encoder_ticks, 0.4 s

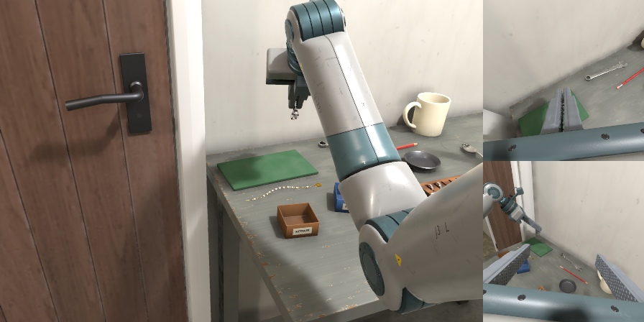R joints 22 27 5 121 -110 76 -18, 638 -214 318, 63 70 -33, 74 -68 -4, 128. L joints 34 -9 6 96 1 -86 163, 793 169 164, 68 -16 -71, -22 -97 0, 4. Torso joints 786. Camera 41 426 475, 85 -17 -50, -18 -98 2
2299,2353,2108,3426,793,2916,1842,128,2431,1946,2116,3141,2064,1069,3906,4,786

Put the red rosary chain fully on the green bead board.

2298,2353,2109,3426,794,2915,1841,128,2396,1948,2164,3033,2075,1217,3853,0,786
